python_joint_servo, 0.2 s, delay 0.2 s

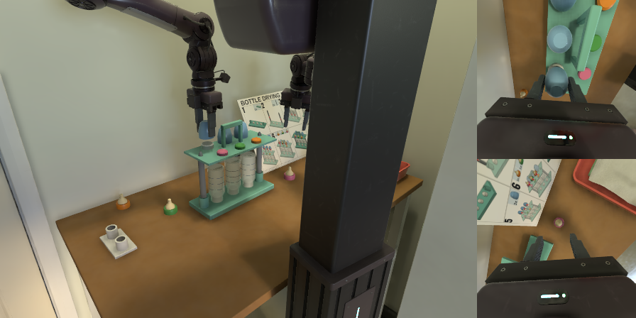R joints -16 -4 13 114 -8 -89 44, 389 -292 210, 13 -3 -99, -76 -64 -9, 53. L joints 80 20 -108 98 -71 -12 91, 400 42 248, 0 0 -100, -97 -22 0, 45. Torso joints 944. Base. Camera -421 394 556, 79 -45 -41, -50 -87 -1
right.servo_j([-0.278, -0.073, 0.235, 1.989, -0.135, -1.562, 0.765])
right.gripper.move(0.053)
left.servo_j([1.401, 0.341, -1.880, 1.706, -1.231, -0.208, 1.581])
left.gripper.move(0.045)
torso.move(0.944)
base.move(0.000, 0.000, 0.000)

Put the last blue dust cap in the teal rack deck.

left.servo_j([1.375, 0.319, -1.892, 1.667, -1.207, -0.224, 1.563])
left.gripper.move(0.036)
